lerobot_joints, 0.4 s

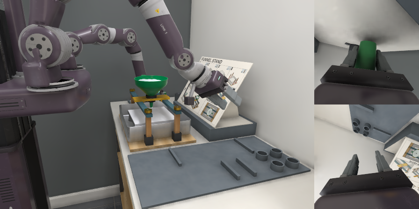R joints 8 13 58 78 -1 -19 -34, 594 -256 214, 76 -9 -65, -26 86 -43, 50. L joints 27 74 8 84 0 -37 0, 590 463 42, 70 36 -62, -46 89 0, 53. Torso joints 795. Base. Camera 192 -804 406, 26 92 -30, 96 -27 -1
{"right_j1.pos": 7.5, "right_j2.pos": 12.8, "right_j3.pos": 57.7, "right_j4.pos": 78.4, "right_j5.pos": -1.3, "right_j6.pos": -18.8, "right_j7.pos": -33.7, "right_grip.pos": 54, "left_j1.pos": 27.5, "left_j2.pos": 73.6, "left_j3.pos": 7.7, "left_j4.pos": 83.5, "left_j5.pos": -0.4, "left_j6.pos": -36.9, "left_j7.pos": 0.4, "left_grip.pos": 56, "t1.pos": 795.0, "forward.pos": 0.0, "left.pos": 0.0, "turn_left.pos": 0.0}

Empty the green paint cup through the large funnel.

{"right_j1.pos": 7.5, "right_j2.pos": 12.9, "right_j3.pos": 57.7, "right_j4.pos": 78.4, "right_j5.pos": -1.2, "right_j6.pos": -18.8, "right_j7.pos": -33.8, "right_grip.pos": 54, "left_j1.pos": 27.5, "left_j2.pos": 67.4, "left_j3.pos": 7.9, "left_j4.pos": 88.0, "left_j5.pos": -0.3, "left_j6.pos": -35.1, "left_j7.pos": 0.1, "left_grip.pos": 51, "t1.pos": 795.0, "forward.pos": 0.0, "left.pos": -0.1, "turn_left.pos": 0.0}
